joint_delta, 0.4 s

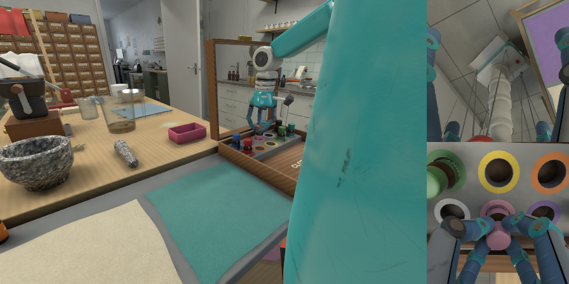R joints 9 101 -41 81 108 -60 -41, 293 -686 933, 0 0 -100, 91 42 0, 17, tips 0 -13 123, 14 0 123, 0 17 123, -16 0 123. L joints 92 93 -69 129 -66 93 57, 323 327 1169, 0 1 -100, 100 -1 0, 126, tips 0 73 123, 73 0 123, 0 -73 123, -73 0 123. Torso joints 523. Base. Head -60 24. Camera 123 -80 1151, 46 -79 -41, -86 -51 0

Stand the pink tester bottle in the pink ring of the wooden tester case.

R503491500493495497499485t500514492i480500488m500481489r519500489 L500498500499500501501500 B500500500
